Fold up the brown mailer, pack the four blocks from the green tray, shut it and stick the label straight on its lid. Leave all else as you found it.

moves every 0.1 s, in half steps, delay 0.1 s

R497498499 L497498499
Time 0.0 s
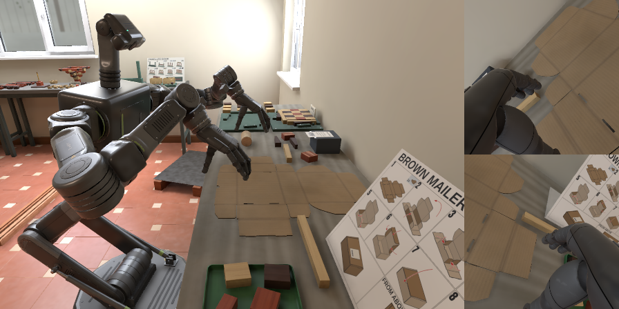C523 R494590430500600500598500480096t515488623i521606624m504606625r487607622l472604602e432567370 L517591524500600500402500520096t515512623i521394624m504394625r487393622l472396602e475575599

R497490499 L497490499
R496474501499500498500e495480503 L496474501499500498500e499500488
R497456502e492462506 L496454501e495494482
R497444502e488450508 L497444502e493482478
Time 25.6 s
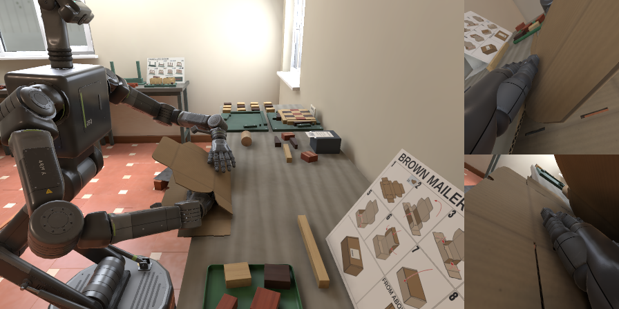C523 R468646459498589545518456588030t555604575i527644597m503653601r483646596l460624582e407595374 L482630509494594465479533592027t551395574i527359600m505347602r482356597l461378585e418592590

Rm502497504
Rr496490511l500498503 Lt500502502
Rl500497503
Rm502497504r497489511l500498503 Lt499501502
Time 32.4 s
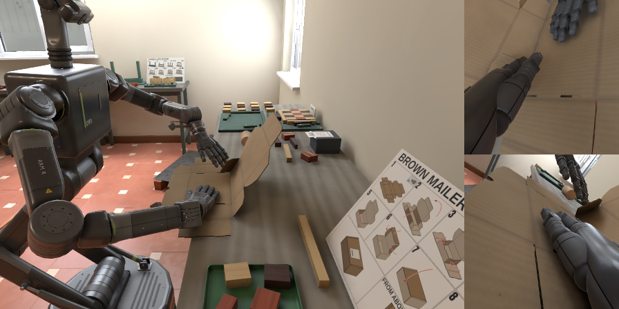C523 R468646459498590545518456588030t555604575i527644597m504653602r482644597l460623585e407594374 L471628524507599490443512581030t556396574i527356596m505346601r482356597l461378585e405583605

Rr499490510 L531498578496530498500i500501501
L540506569497530499500
L542504554492530498500
Rr499490510 L530492526478528493500
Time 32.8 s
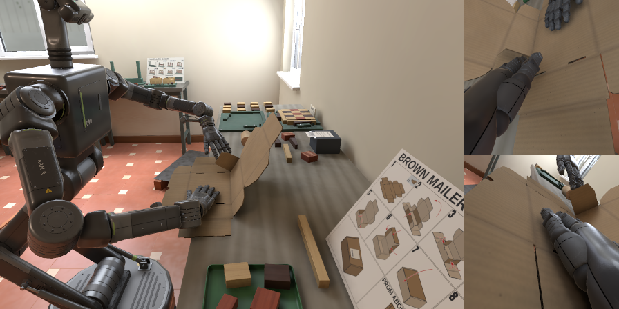C523 R468646459498590545518456588030t555604575i527644597m504653602r482645598l460623585e407594374 L478628539506599485463516591029t556396574i527356596m504347602r482356597l461378585e403577609

L515482497467526491500
L509478477464524490500
L514480464468520493500
L522486447479514495500
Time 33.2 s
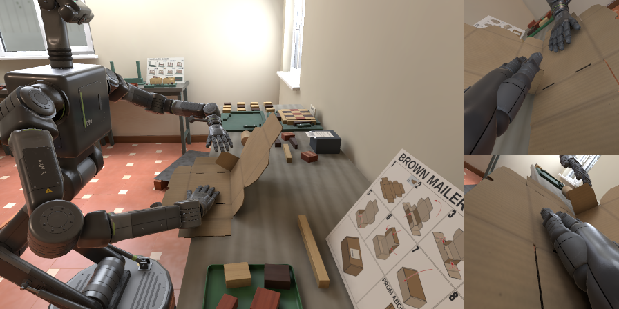C523 R468646459498590545518456588030t555604575i527644597m504653602r482645598l460623585e407594374 L481624537507592462481538590029t556396574i527356596m504347602r482356597l461378585e405583606

L523500441
Rr499491510 L513516459
L497524485
L478518496
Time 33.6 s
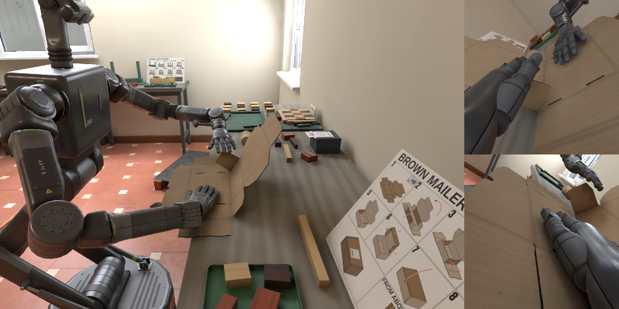C523 R468646459498589545518456588030t555604575i527644597m504653602r482645597l460623585e407594374 L485625528507590457486544589029t556396574i527356596m504347602r482356597l461378585e410588599

Rr498491509 L464510498
L462508497
L463510496e475494520
L463514496r501499500
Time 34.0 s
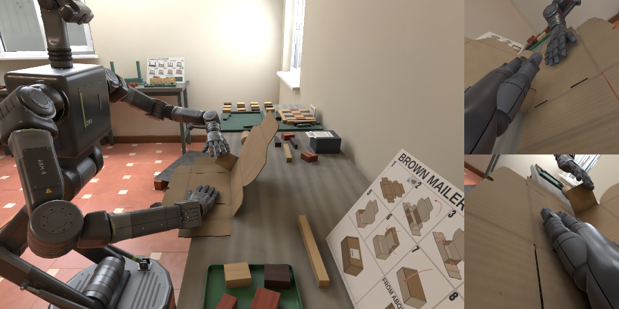C523 R468646459498589545518456588030t555604575i527644597m504653602r482645598l460623585e407594374 L478627527507590457486544589029t556396574i527356596m504347602r482355597l460377585e406589601

Rr499492508l501495506 L469516497
L482510498r501501501
Lr500502502l499501502
Rr499491508l501495505 Lr500501501
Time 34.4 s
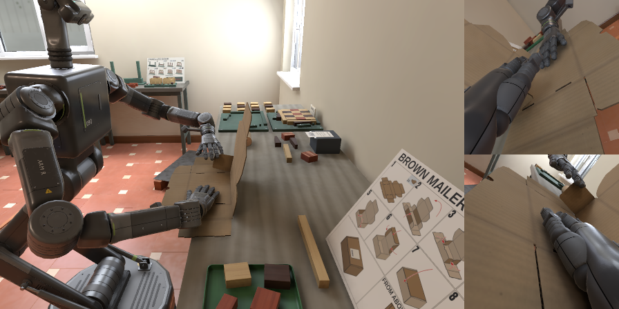C523 R468646459498589545518456588030t555604575i527644597m504653602r482645597l460623585e407595374 L473630527508590456486544589029t556396574i527356596m504347602r483355597l461377584e401588604

Rl501496505
Ll499500500
Rr499490509l500496505 Lr500501501
Rl501492508 L502502499
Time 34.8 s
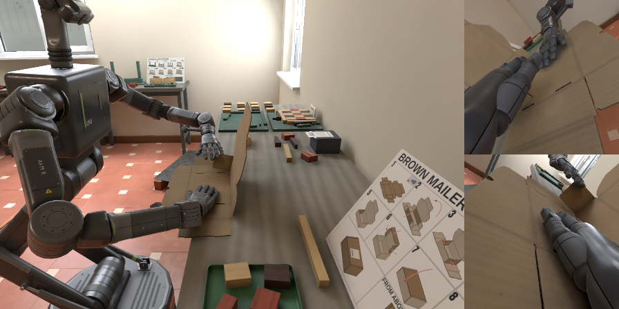C523 R468646459498590545518456588030t555604575i527644597m504654602r482645597l460623585e407595374 L473630527507590456486544589029t556396574i527356596m504347602r483355597l460377585e401588604

Rr499489510 L503502498l501501501
Rl500495505 Ll501500500
Rr499489510l500495505 Lr499501501l501501501
Rl500496504 Ll500501500
Rr499490510
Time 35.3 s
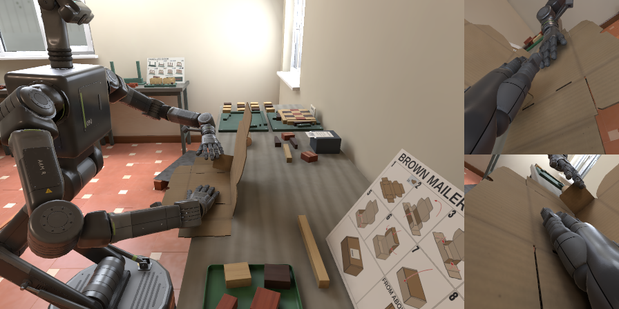C523 R468646460499590544518456588030t555604575i527644597m504653602r482644598l460623586e407595374 L473630527508590456486544589029t556396574i527356596m504347602r483355597l460376585e402589604

Ll500502502
L500488522501494502500l500501501
Rr499490510 L497470553504488502500
L482472580504480502500l501500501
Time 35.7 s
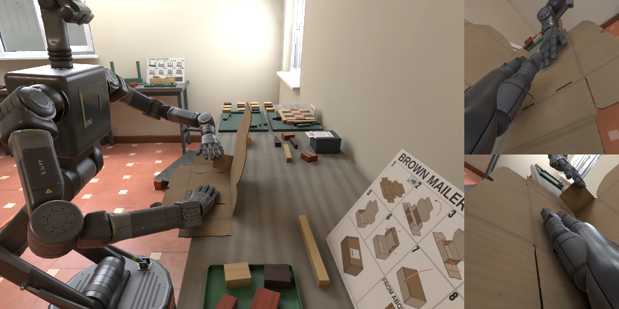C523 R468646459498590545518456588030t555604575i527644597m504653602r482644597l460623585e407595374 L473629528508590457485544588029t556396574i527356596m504347602r482356598l460377585e401588605

Rr499490510l500496504 L460492595504476502500
R496498498r499491510 L437514589503474501500r500499500l500500501e410424556
R497474499490498507500 L419522572503472501500l499500500e411400554
R501468502489498505500 L430520543503478501500e440412536
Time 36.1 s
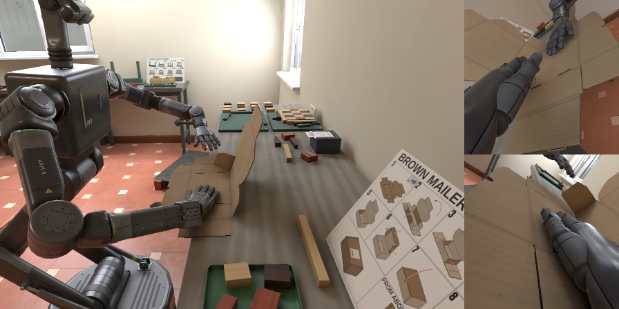C523 R468645459498590544518457588030t555604575i527644597m504653602r482644599l460622586e407594373 L465627546514591461470542586029t556396574i527356596m504347602r482355598l460377586e386575615

R504476502489498502500m500501499r501493506l500501499 L455514519501486502500l500499498e471444517
R506484501490498500500r501497502l500503497 L472510505500492500500l500499498
R506486501l500503497 L477506501500496500500
R504488502494498499500r501506494l500502498 L475506502500496500500
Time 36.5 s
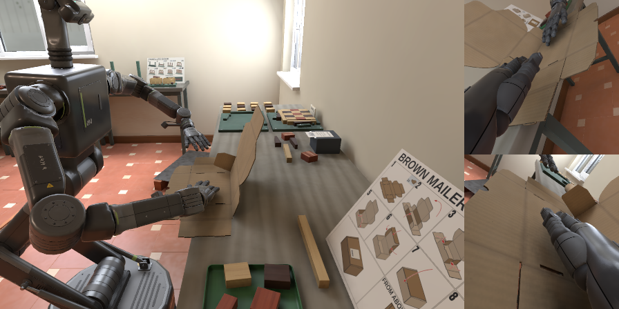C523 R469640460497592538517463591030t555604575i527644597m504653602r482634608l460621587e410590372 L455631552519591463460541582029t556396574i527356596m504347602r482355598l460378587e377562620

R505488504494498499500r501508492 L475506502500494500500
R505486504493496497500r500509492 L475506502500494500500
R505488504r500506494 L477506501500494500500
R504488502496498498500 L477506501500494500500e488488503
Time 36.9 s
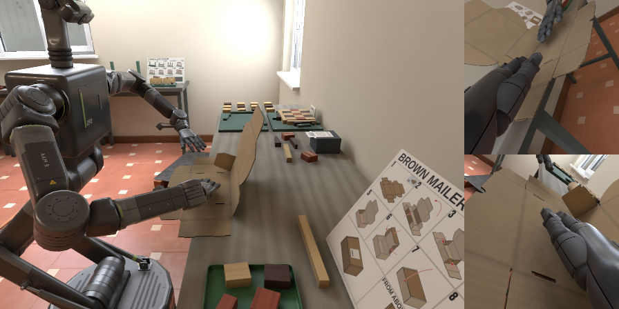C523 R470638461497594534515467593030t555604575i527644597m504654602r483642600l460623585e413588372 L450632553520591464456541580029t556396574i527356596m504347602r482355598l460379588e376557621

R504488502494498499500 L475508502500494500500e479498502
R505486504493496497500 L470508501498494501500e474502501
R506484505492496496500 L468508503500494500500e464504500
R508484504491496497500 L466508504500492500500
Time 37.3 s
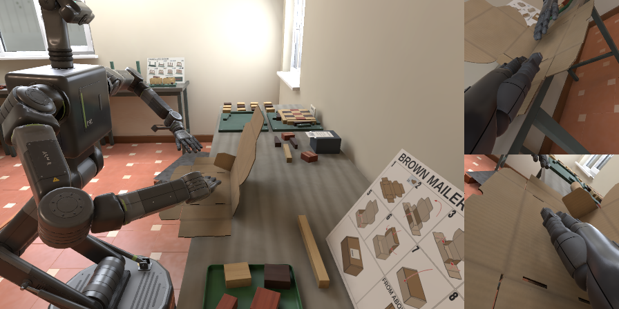C523 R471635461498595530513470595030t555604575i527644597m504654602r483645597l460623585e415586373 L445634553522591464453542578029t556396574i527356596m504347602r482355598l460379588e372555622

R508484504492498498500 L467508505500492500500
R507484507493498497500 L467510505500492500500
R506486505493496497500 L469510504500492500500
R509482506491496497500 L465510502500492500500e443520488
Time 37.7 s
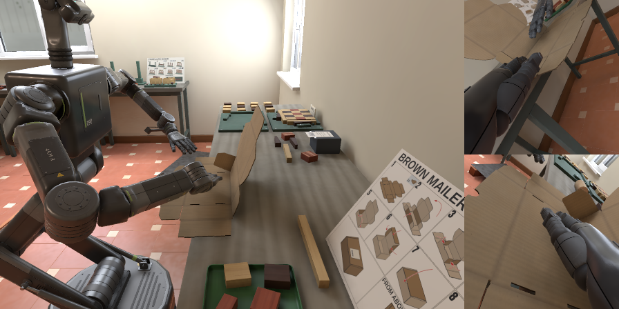C523 R472633462499597524510476596030t555604575i527644597m504654602r483645597l460623585e418584374 L438636554524591465449542575029t556396574i527356596m504347602r482355598l460379588e362557621

R515472511484492494500 L440520497500486500500e407532474
R520456518477490491500 L413534486499480498500e370546451
R525448522472488490500 L411544462496480498500e370562434
R525448519472488490500 L425550433495486496500e402568431
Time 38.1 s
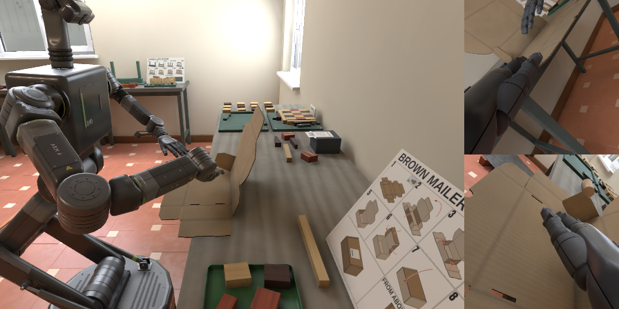C523 R476627465502599514504486599030t555604575i527644597m504654602r483645597l460623585e425580377 L426641554528591468442542569029t556396574i527356596m504347602r482355598l460379588e343564615

R518468512481492494500 L440552415495488496500e429568432
R509486503 L448548412495490496500
L466530439
L485510474500498500500
